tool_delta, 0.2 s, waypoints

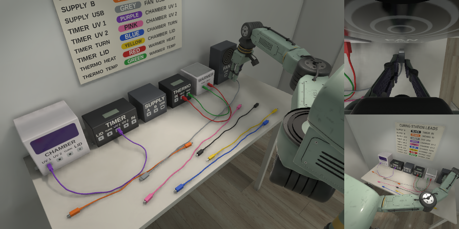R 294 591 1018, -13 98 16, 77 0 63, 15. Base. Camera 647, -2 63 77, 100 3 0

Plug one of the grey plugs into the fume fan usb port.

R526499505500500500485 B500500500
